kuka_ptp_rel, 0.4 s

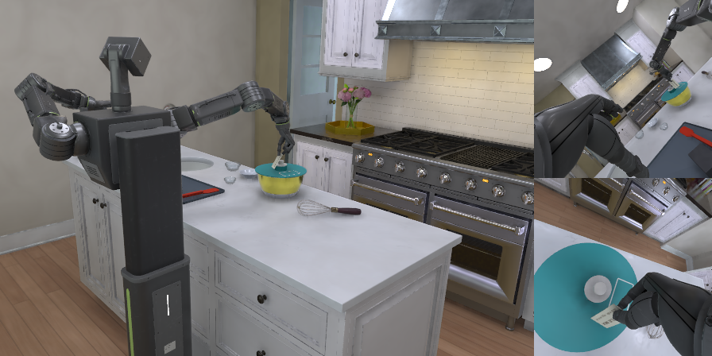R joints 56 133 -94 72 -69 67 -119, 1 -735 203, 21 39 -90, -52 -73 -44, 0, tips 13 33 104, 14 42 105, 5 38 54, -8 35 48, -18 35 44. L joints 118 -5 -127 64 36 52 81, 475 -223 357, -18 -56 -81, 23 78 -59, 81, tips 13 11 103, 18 -89 104, 3 -90 105, -10 -89 102, -24 -88 86. Torso joints 842. Base. Camera -1365 780 711, 66 -69 -29, -72 -69 2

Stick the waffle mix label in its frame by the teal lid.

R: PTP_REL {A1 3.38, A2 -1.73, A3 -1.96, A4 -8.24, A5 0.35, A6 1.33, A7 -15.09}
R: GRIP(0.2)
L: PTP_REL {A1 -0.03, A2 0.03, A3 -0.01, A4 -0.02, A5 -0.01, A6 0.05, A7 -0.01}
